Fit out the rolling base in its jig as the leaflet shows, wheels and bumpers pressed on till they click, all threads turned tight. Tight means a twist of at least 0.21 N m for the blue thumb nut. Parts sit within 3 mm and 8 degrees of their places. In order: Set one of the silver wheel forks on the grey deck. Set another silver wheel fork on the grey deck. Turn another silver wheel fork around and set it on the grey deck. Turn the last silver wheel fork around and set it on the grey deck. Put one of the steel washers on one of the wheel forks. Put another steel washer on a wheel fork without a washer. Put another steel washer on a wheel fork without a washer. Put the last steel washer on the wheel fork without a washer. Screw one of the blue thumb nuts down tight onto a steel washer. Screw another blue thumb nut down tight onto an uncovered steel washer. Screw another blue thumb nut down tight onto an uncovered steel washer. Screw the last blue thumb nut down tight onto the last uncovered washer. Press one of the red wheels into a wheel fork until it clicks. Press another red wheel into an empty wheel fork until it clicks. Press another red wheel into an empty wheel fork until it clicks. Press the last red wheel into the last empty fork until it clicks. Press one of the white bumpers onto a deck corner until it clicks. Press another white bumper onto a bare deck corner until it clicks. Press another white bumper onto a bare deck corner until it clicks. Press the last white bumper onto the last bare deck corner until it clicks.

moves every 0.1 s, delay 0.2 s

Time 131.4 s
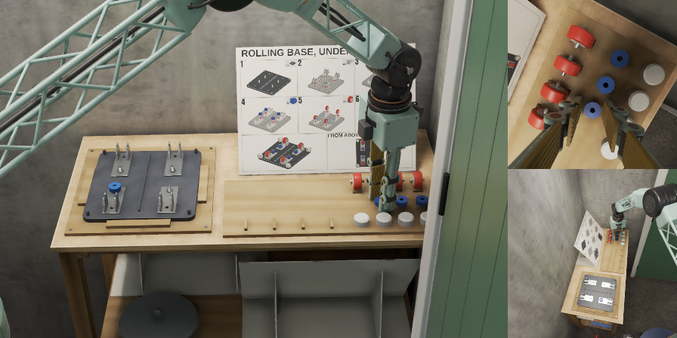C536 R559776610500600500532500405037e477622562

hold
hold
hold
hold
hold
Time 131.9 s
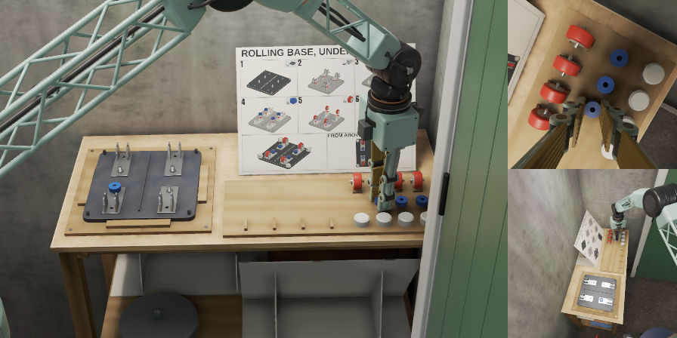C536 R559776610500600500531500405025e477622562

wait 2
R500489500500497500500
R500476500500494500500
R496460500500489500500
R490455501500484500500
R475462504500480501500
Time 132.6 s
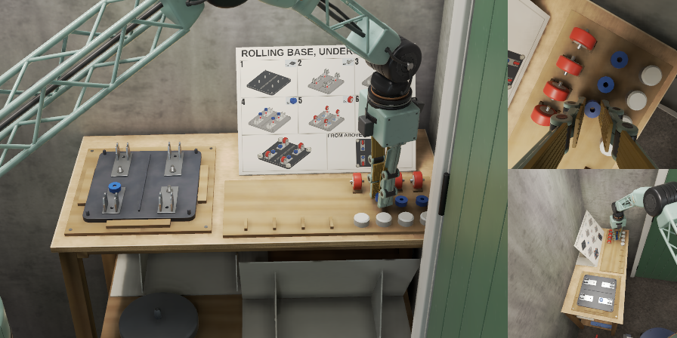C536 R559772610500600500535500406024e476619562

R460476507499479501500
R449491508499478501500
R444497509499478501500
R443500509499478502500
R443500509499478503500
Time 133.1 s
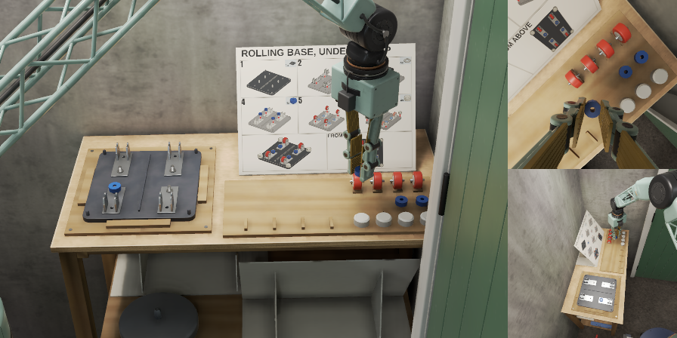C536 R544756612502600501565499424024e463600561

R444499508499479502500
R444500509499479502500
R443501509499478502500
R444500509499478502500
R443500508499479502500
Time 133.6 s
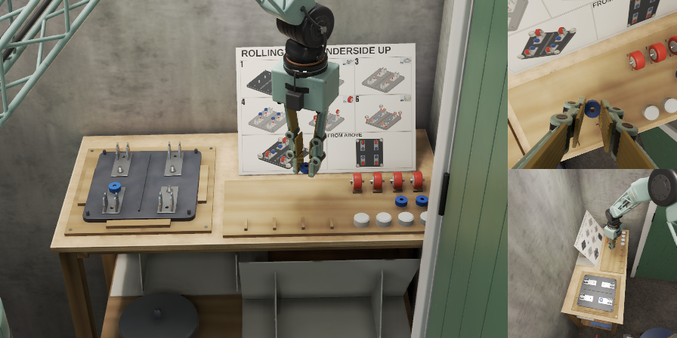C536 R517756616502600501587498451024e448587565

R444500509500479502500
R444500509500478502500
R444499508499478503500
R443500509499479503500
R444501509499479502500
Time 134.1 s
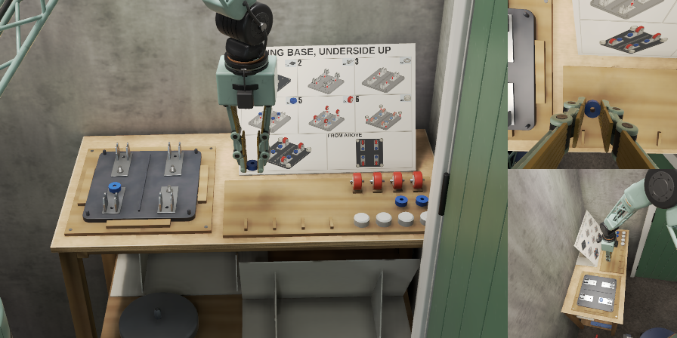C536 R488756620502600501599498489024e432578570

R444501509500479502500
R445500509500479502500
R449501508500480502500
R455503507500482502500
R464507505500486502500
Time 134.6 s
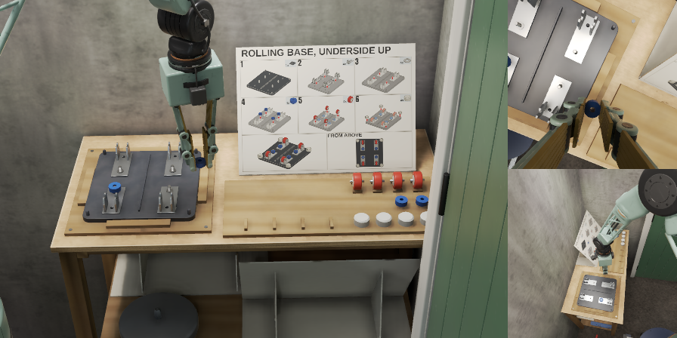C536 R456756624502600500595498532024e416571575

R473511504500489502500
R484515503500493502500
R495515502
R500510501
hold
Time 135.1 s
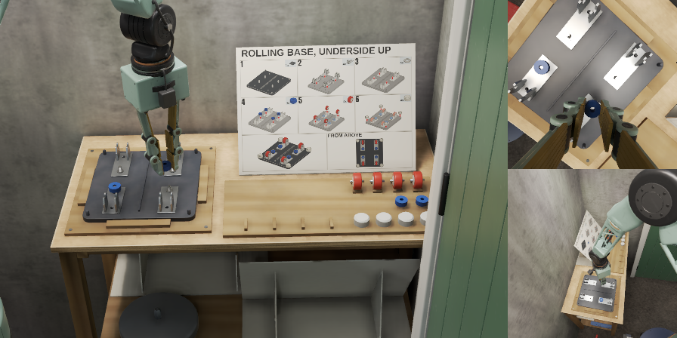C536 R438761626501600500584499554024e408571581

hold
hold
R504505492
R507510487
R506512489
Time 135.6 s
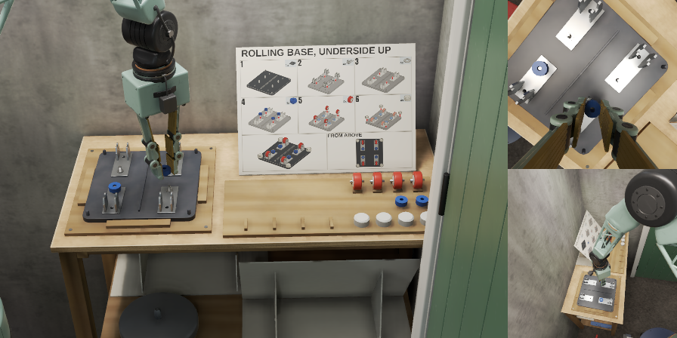C536 R438763627500600500584500554024e410573582

R501509496
R500507499
R500507500
R500506500500499500500
R500505500
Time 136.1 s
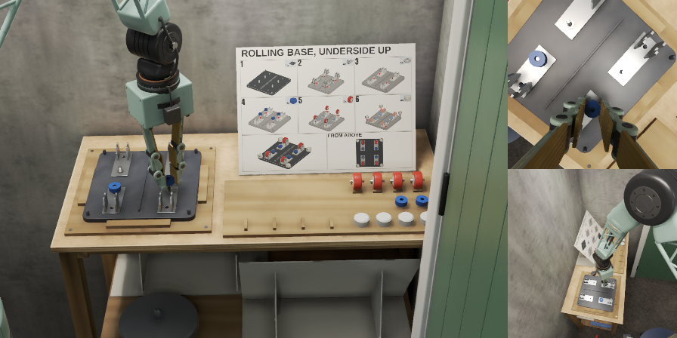C536 R440768623500600500584500554024e413576583

R500504500
R500504500500503500500
R500503500500517500500
R500501500500532500500
R500500500500540500500
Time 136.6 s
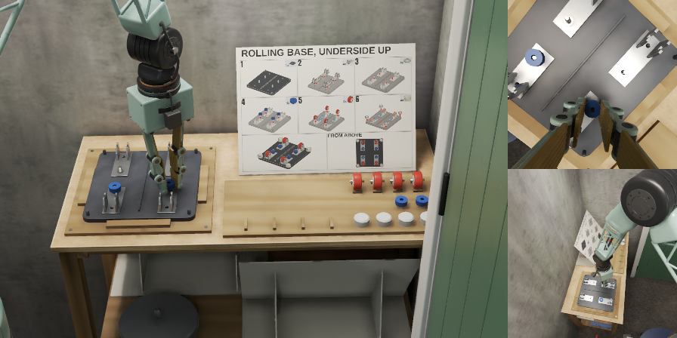C536 R440770623500600500584500554024e415578584

R500500500500541500500
R500500500500541500500
R500500500500541500500
R500500500500541500500
R500500500500541501500
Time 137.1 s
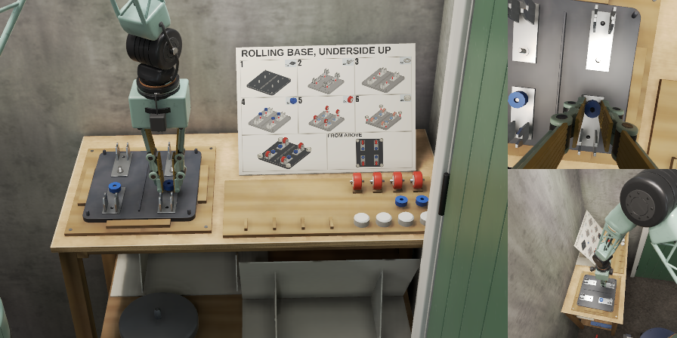C536 R440771623500600500599500488024e414578584

R501500500500542500500
R501500500500542500500
R501500500500541500500
R501500500500541500500
R501500500500541500500
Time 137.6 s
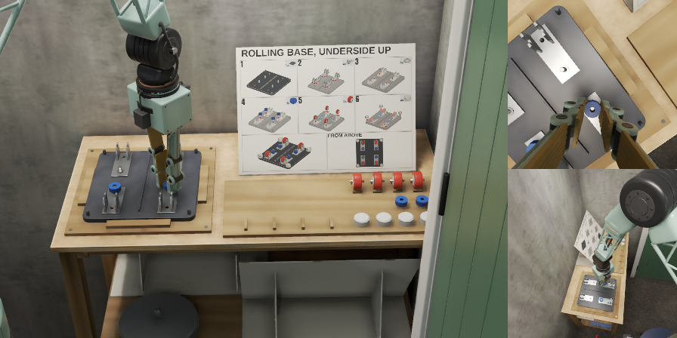C536 R440771623500600500570500428024e414578585

R501500500500542500500
R501500500500542500500
R501500499500541500500
R501500499500541500500
R501500499500541500500
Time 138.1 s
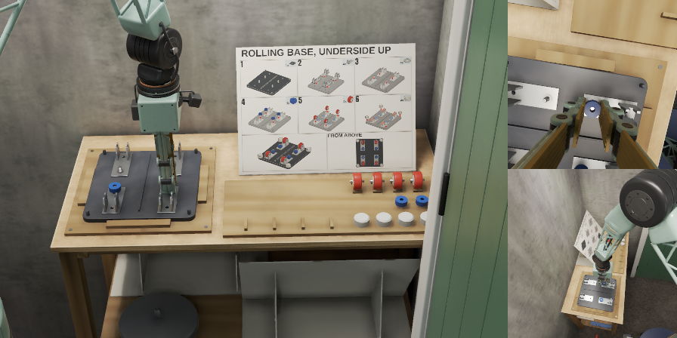C536 R440771623500600500493500400024e414578585

R501500499500542500500
R501500499500542500500
R501500499500541500500
R501500499500541500500
R501500498500542500500
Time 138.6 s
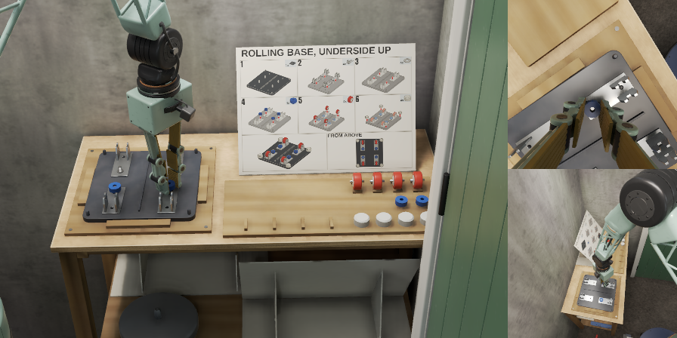C536 R440771623500600500432500427024e415578585

R500500498500541500500
R500500498500541500500
R500500498500542500500
R500500498500539500500
R500500498500524500500
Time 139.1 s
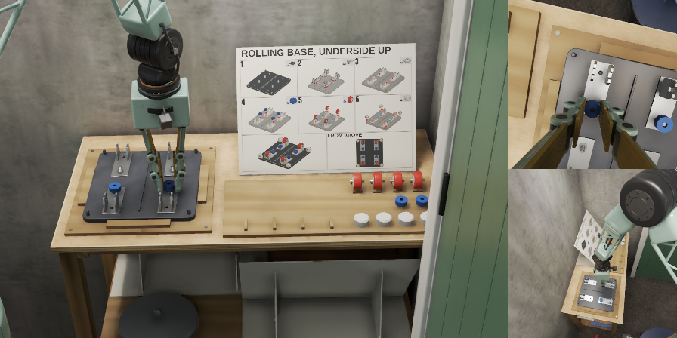C536 R440771623500600500400500493024e415578585

R500500498500509500500
hold
hold
R500500498500500500510
hold
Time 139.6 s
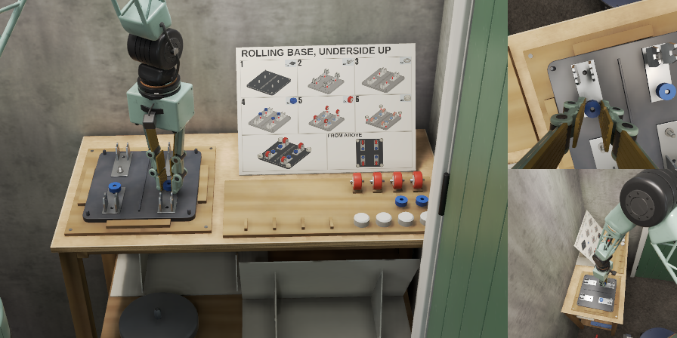C536 R440771623500600500408500538024e415578585

R500500499
hold
R500500500500497500500
R500500500500483500500
R500500500500467500500
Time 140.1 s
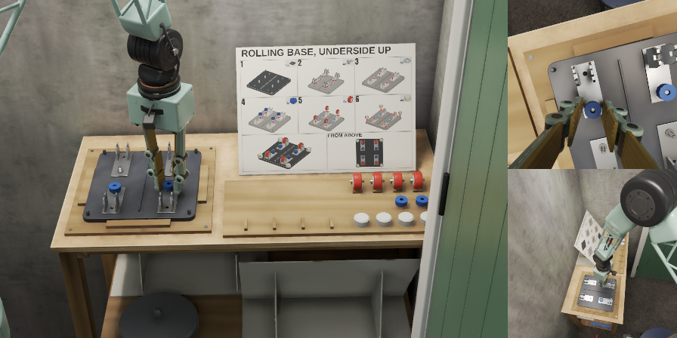C536 R440771623500600500408500538035e415578584

R500500500500460500500
R500500500500459500500
R500500500500459500500
R500500500500458500500
R500500500500459500500
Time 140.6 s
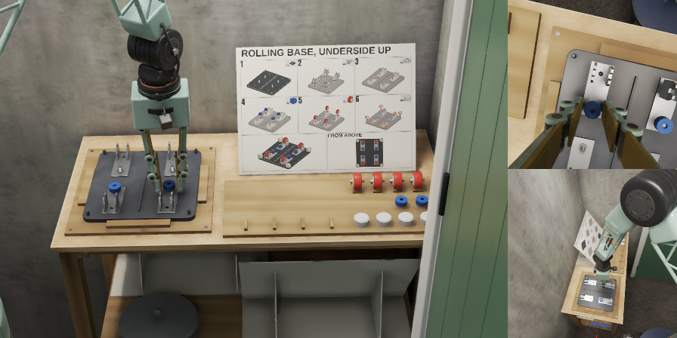C536 R440771623500600500401500486035e415578584

R500500500500459500500
R500500500500459500500
R500500500500459500500
R500500500500459500500
R500500500500459500500
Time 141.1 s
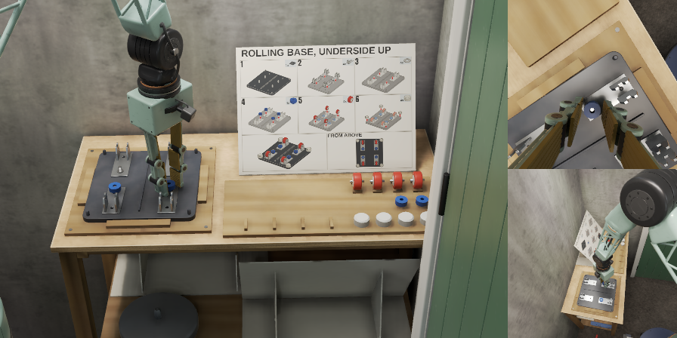C536 R440771623500600500432500426035e415578585

R500500500500459500500
R500500500500459500500
R500500500500459500500
R500500500500459500500
R500500500500459500500
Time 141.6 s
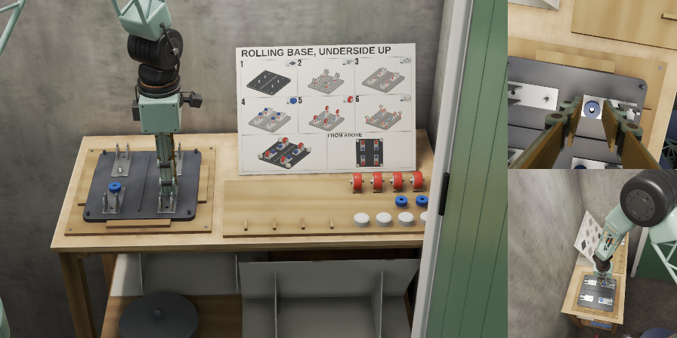C536 R440771623500600500502500400035e415578585

R500500500500459500500
R500500500500459500500
R500500500500459500500
R500500500500459500500
R500500500500459500500
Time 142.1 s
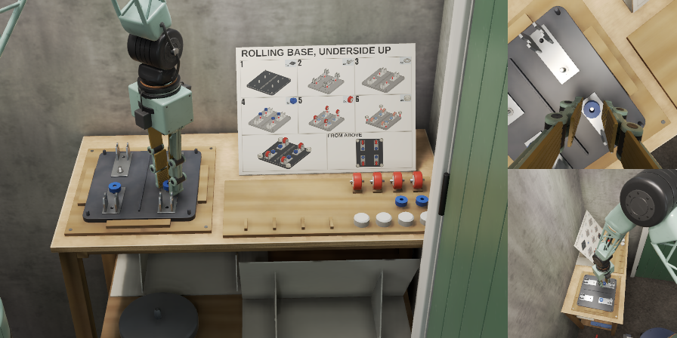C536 R440771623500600500570500428035e415578585

R500500500500459500500
R500500500500459500500
R500500500500459500500
R500500500500459500500
R500500500500459500500
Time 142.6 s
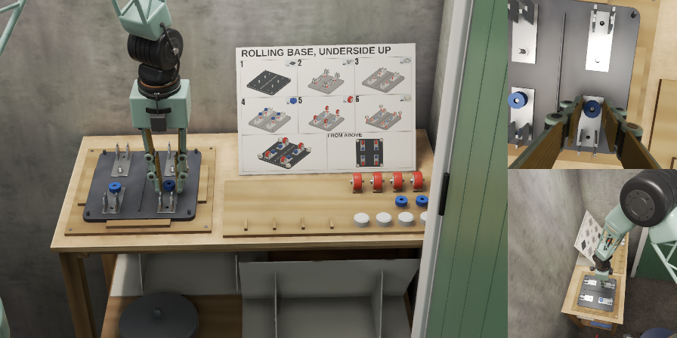C536 R440771623500600500600500503035e415578585

R500500500500459500500
R500500500500459500500
R500500500500459500500
R500500500500459500500
R500500500500459500500
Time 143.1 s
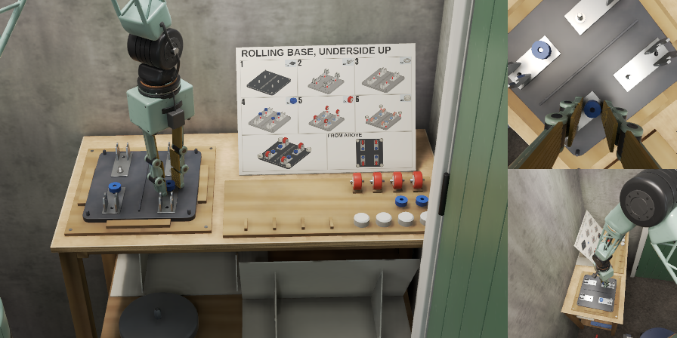C536 R440771623500600500571500571035e415578585

R500500500500459500500
R500500500500459500500
R500500500500459500500
R500500500500459500500
R500500500500469500500
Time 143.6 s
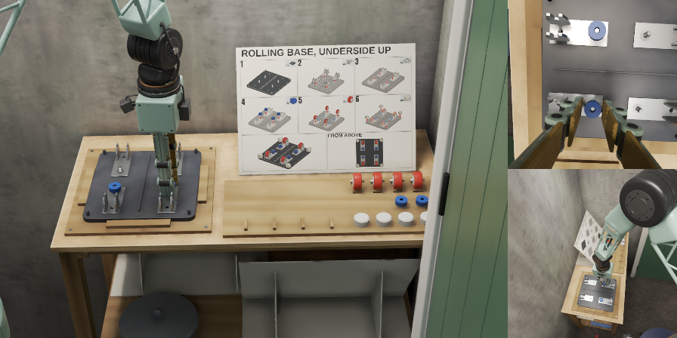C536 R440771623500600500511500599035e415578585

R500500500500486500500
hold
R500500500501501500480
hold
R500500499500500500500
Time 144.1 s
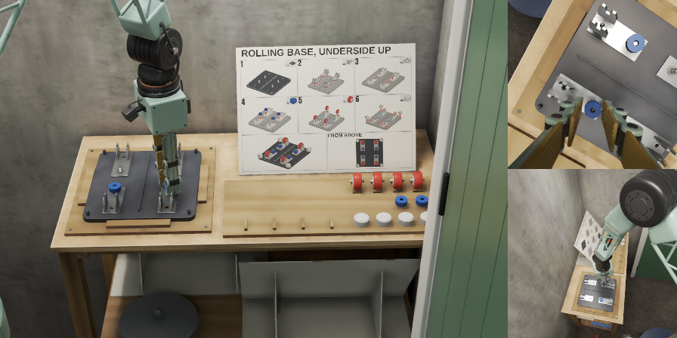C536 R440771623500600500461500592035e415578585

R500500500
hold
hold
hold
R500500499500511500500
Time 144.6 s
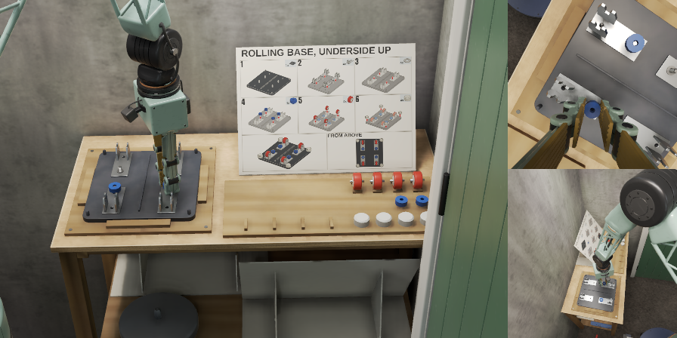C536 R440771623500600500461500592024e415578585

R500500499500527500500
R500500499500538500500
R500500499500541500500
R500500499500542500500
R500500499500542501500
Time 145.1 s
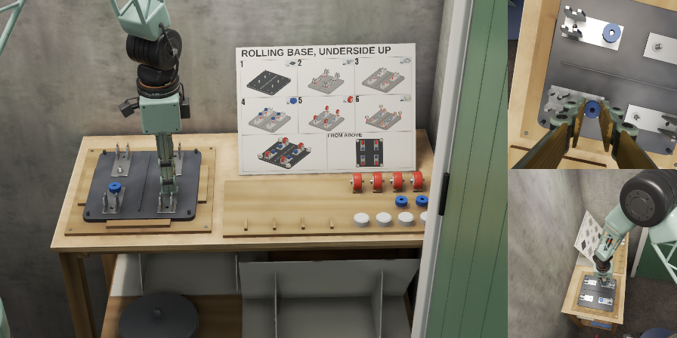C536 R440771623500600500492500600024e415578585

R500500499500542501500
R500500499500542500500
R500500499500542500500
R500500499500542500500
R500500499500541500500
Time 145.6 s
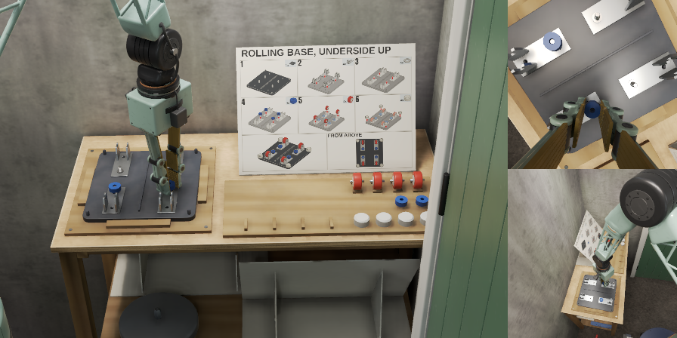C536 R440771623500600500568500573024e415578585

R500500499500541500500
R500500499500542500500
R500500500500543500500
R500500499500542501500
R500500499500541500500
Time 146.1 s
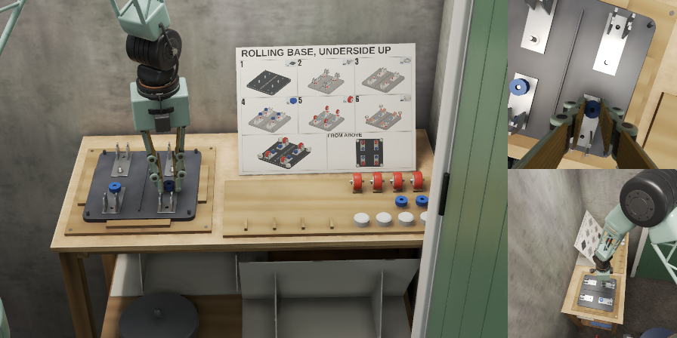C536 R440771623500600500600500506024e415578585

R500500499500541500500
R500500500500542501500
R500500499500542500500
R500500499500542500500
R500500499500542501500
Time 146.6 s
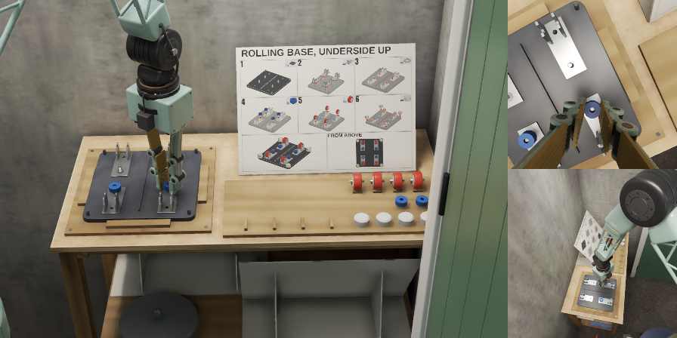C536 R440771623500600500582500442024e415578585

R500500499500542501500
R500500499500541500500
R500500499500542500500
R500500499500542501500
R500500499500542501500
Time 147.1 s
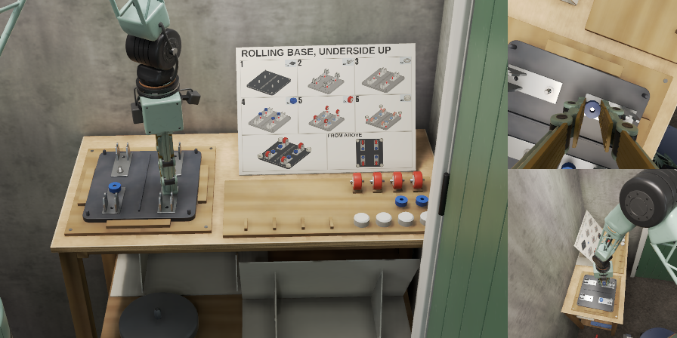C536 R440771623501600500513500401024e414578585

R500500499500541500500
R500500499500542500500
R500500499500542500500
R500500499500542500500
R500500499500541500500
